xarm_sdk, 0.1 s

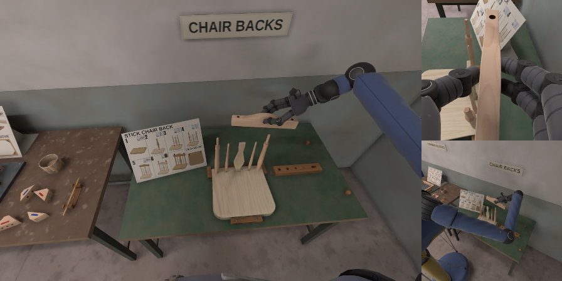R 779 -286 409, 9 81 -58, 99 -11 0, 18, tips 0 -23 176, 15 18 178, -15 17 178. Base. Camera 136 -12 998, 66 -2 -75, -3 -100 -1
arm.set_servo_cartesian([779.2, -286.0, 409.0, 179.5, -54.3, 84.3])
arm.set_gripper_position(102)
arm.move_thumb(0.0, -23.4, 175.9)
arm.move_index(15.2, 17.7, 177.6)
arm.move_middle(-15.2, 17.2, 177.7)
base.move(0.0, 0.0, 0.0)

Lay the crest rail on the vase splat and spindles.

arm.set_servo_cartesian([780.2, -255.3, 404.4, 179.8, -54.1, 90.6])
arm.set_gripper_position(21)
arm.move_thumb(0.0, -6.6, 169.4)
arm.move_index(15.2, 4.5, 172.7)
arm.move_middle(-15.2, 2.8, 172.1)
base.move(-0.1, -0.1, 0.0)
